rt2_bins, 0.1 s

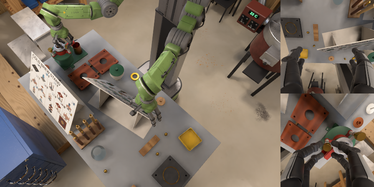R 516 -335 196, 0 0 -100, 66 -75 0, 21, tips 18 -19 146, 18 18 147, -18 18 146, -18 -18 147. L 503 331 313, 0 0 -100, 0 -100 0, 126, tips 18 74 147, 18 -74 147, -18 -74 147, -18 74 147. Base. Camera 762 532 1188, -31 -29 -90, -72 70 3

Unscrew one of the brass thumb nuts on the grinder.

0 128 128 124 128 128 128 213 128 128 128 128 128 127 128 128 128 128 128 127 128 128 128 128 128 128 0 128 128 128 128 128 128 128 128 128 128 128 128 128 128 128
